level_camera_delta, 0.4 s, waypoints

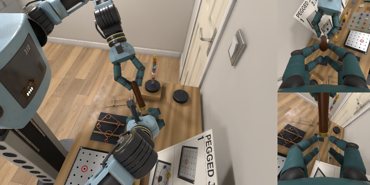R 27 475 303, 14 61 78, 92 -37 12, 24, tips 19 -20 130, 19 20 130, -19 20 130, -19 -20 130. L -14 411 393, 36 70 -61, -93 26 -26, 17, tips 19 16 131, 19 -17 131, -19 -8 128, -19 8 128. Base. Camera 699, 0 76 65, 100 -1 0

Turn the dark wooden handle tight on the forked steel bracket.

R500500501500500500486t500527488i499459475m499459474r499541474 L515490497544584427486t500499500i500503499m500494502r500506502 B500500500
